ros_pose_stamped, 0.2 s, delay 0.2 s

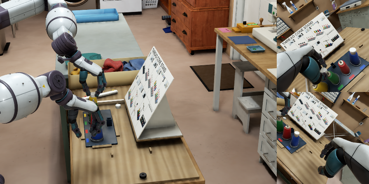R 567 -329 181, 0 0 -100, 98 22 0, 33, tips 21 31 153, 33 84 154, 9 85 154. L 616 40 175, 1 0 -100, -98 17 -1, 17, tips 21 -36 153, 34 -74 155, 9 -74 154. Base. Camera 563 -1747 971, 13 90 -41, 99 -15 -2
right_pose: {position: {x: 0.5672, y: -0.3289, z: 0.1809}, orientation: {x: -0.625, y: -0.781, z: 0.000, w: 0.002}}
right_gripper: {position: 0.0327}
right_thumb: {thumb_x: 0.0211, thumb_y: 0.0314, thumb_z: 0.1531}
right_index: {index_x: 0.0333, index_y: 0.0844, index_z: 0.1545}
right_middle: {middle_x: 0.0086, middle_y: 0.0847, middle_z: 0.1541}
left_pose: {position: {x: 0.6162, y: 0.0402, z: 0.1747}, orientation: {x: -0.643, y: 0.766, z: -0.005, w: 0.002}}
left_gripper: {position: 0.0172}
left_thumb: {thumb_x: 0.0210, thumb_y: -0.0363, thumb_z: 0.1532}
left_index: {index_x: 0.0340, index_y: -0.0738, index_z: 0.1547}
left_middle: {middle_x: 0.0086, middle_y: -0.0740, middle_z: 0.1540}
base: {forward: 0.0000, left: 0.0000, turn_left: 0.000}

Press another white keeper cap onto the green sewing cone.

right_pose: {position: {x: 0.5673, y: -0.3291, z: 0.1808}, orientation: {x: -0.625, y: -0.781, z: 0.000, w: 0.003}}
right_thumb: {thumb_x: 0.0209, thumb_y: 0.0314, thumb_z: 0.1531}
right_index: {index_x: 0.0332, index_y: 0.0843, index_z: 0.1545}
right_middle: {middle_x: 0.0086, middle_y: 0.0846, middle_z: 0.1541}
left_pose: {position: {x: 0.6130, y: 0.0373, z: 0.1573}, orientation: {x: -0.643, y: 0.766, z: -0.004, w: 0.002}}
left_gripper: {position: 0.0026}
left_thumb: {thumb_x: 0.0223, thumb_y: -0.0514, thumb_z: 0.1495}
left_index: {index_x: 0.0325, index_y: -0.0655, index_z: 0.1520}
left_middle: {middle_x: 0.0083, middle_y: -0.0671, middle_z: 0.1513}
base: {forward: -0.0001, left: -0.0001, turn_left: 0.000}
